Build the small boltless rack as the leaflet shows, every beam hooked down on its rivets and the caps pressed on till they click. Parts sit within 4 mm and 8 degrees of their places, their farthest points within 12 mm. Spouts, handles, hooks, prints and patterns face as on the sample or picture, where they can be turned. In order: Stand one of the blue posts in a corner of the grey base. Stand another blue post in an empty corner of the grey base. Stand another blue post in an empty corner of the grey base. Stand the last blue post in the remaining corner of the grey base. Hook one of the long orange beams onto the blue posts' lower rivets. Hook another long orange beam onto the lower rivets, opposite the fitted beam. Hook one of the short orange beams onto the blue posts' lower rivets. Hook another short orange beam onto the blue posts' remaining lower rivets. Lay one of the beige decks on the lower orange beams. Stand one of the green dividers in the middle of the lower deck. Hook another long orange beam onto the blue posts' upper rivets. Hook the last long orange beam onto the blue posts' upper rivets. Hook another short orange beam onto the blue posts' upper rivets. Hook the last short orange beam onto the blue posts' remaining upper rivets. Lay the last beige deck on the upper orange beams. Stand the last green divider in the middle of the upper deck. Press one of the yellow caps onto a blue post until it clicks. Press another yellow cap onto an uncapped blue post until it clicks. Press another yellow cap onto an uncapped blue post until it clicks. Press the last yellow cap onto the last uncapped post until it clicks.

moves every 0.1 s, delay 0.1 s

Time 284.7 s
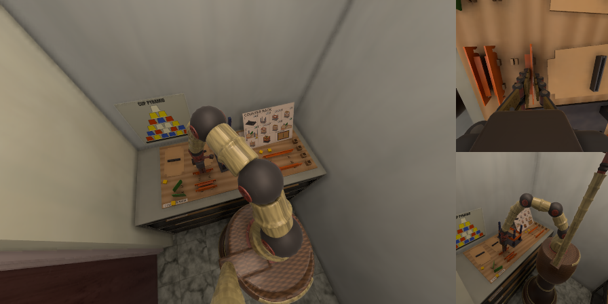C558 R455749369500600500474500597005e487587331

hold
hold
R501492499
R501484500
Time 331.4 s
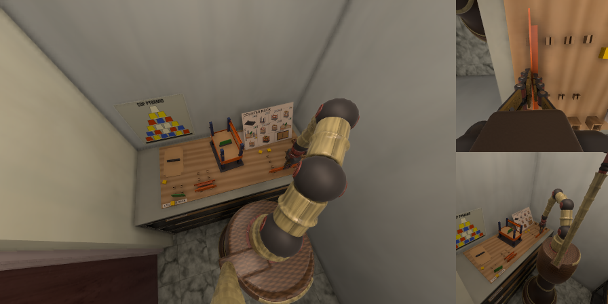C558 R605750377500600499474501597003e583585338

hold
hold
R499497500
R499492500
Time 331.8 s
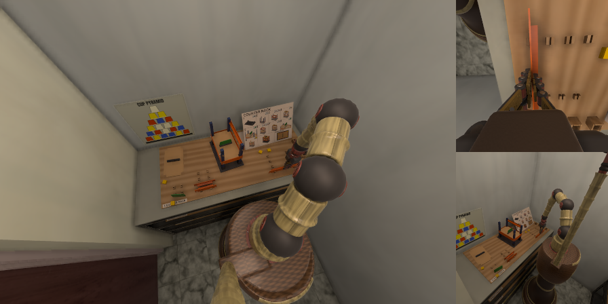C558 R605750377500600499475501597002e583585338

R499484499
R498471499
R496461499501501500500
R493451500500502500500
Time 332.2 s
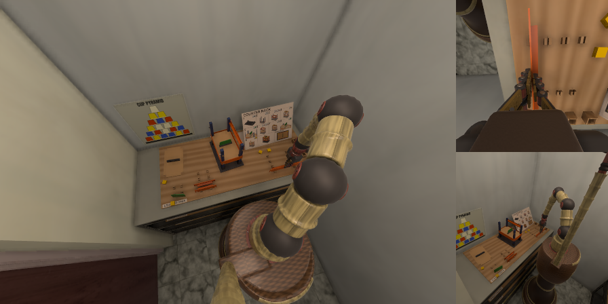C558 R604740376500600500475500597002e581577333

R488446501499504501500
R482445503499506501500
R476447505499507500500
R471451506499509500500
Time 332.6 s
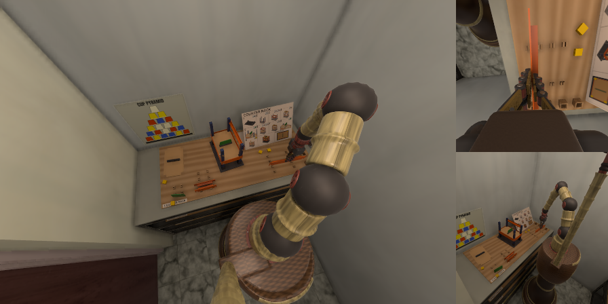C558 R599721378500600499481501598002e575566327

R467453508499511500500
R462457508499512501500
R459459509500513501500
R456462511500514500500
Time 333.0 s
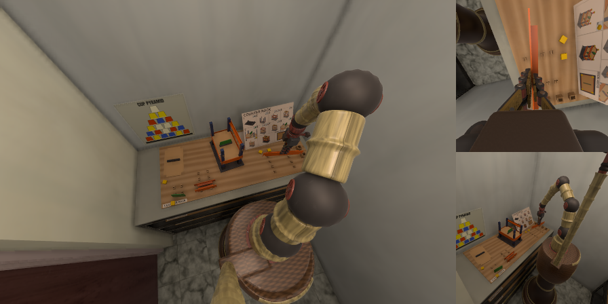C558 R583700382501600499499501600002e561551318

R454465511499515500500
R453468512499516501500
R451471513499516501500
R450473513500517501500
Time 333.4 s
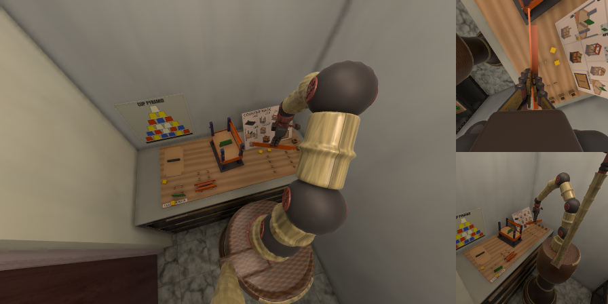C558 R567689387501600498518502598002e554547314

R449475513500517500500
R448477513499517500500
R447478513499517500500
R447480513500518501500
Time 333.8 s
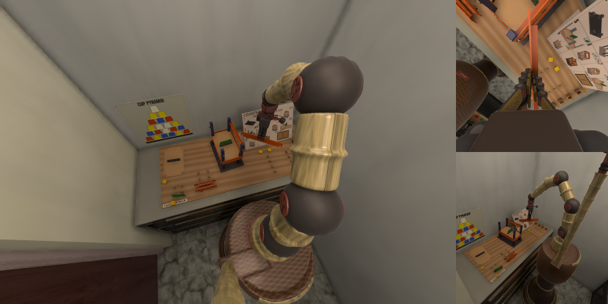C558 R547679393502600496541503591002e545544313

R447482512500518501500
R447482512500517500500
R446484512499517500500
R445486512500518500500
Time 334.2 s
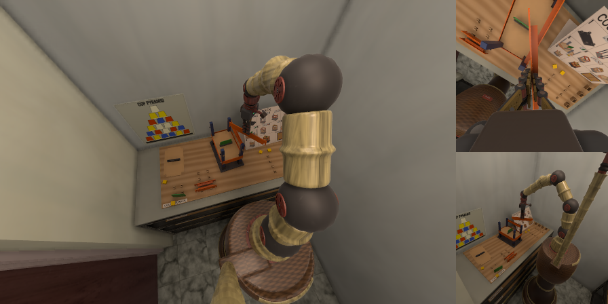C558 R522671398502600495565502576002e534544314

R445488511500518500500
R445491509500518500500
R446494508500518500500
R446501507500518500500
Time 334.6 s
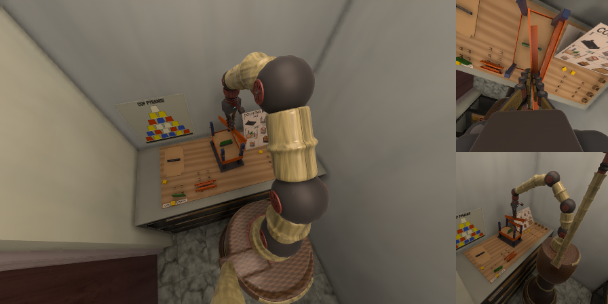C558 R499668403502600495583501556002e525547318

R448509506500517501500
R455522504500515501500
R465531502500512501500
R480534500500508500500
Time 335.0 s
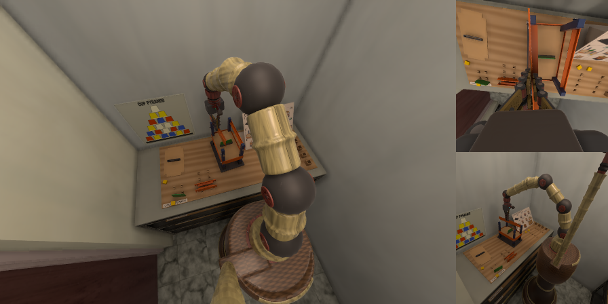C558 R480676405502600494593501537002e516554325

R492530500
R500522499
R503513499
R504505499
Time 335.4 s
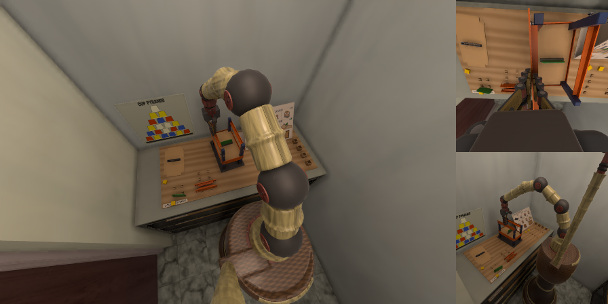C558 R477686405501600494594501534002e513558328

hold
R501499499
hold
hold
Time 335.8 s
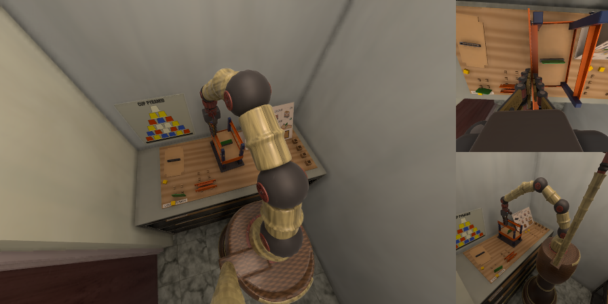C558 R478687405501600494594501534002e513559328

hold
R503498499
R504497499
hold
hold
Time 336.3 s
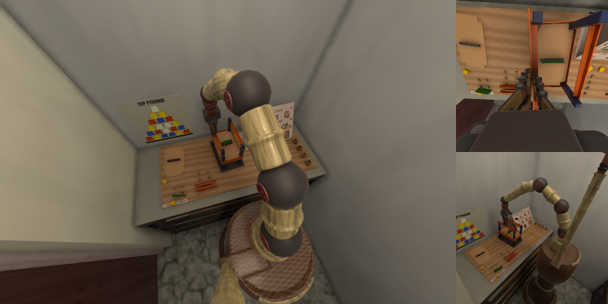C558 R478687405501600494594501534002e513559328

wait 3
R502498499
hold
hold
R502501500
R502503500500501500500
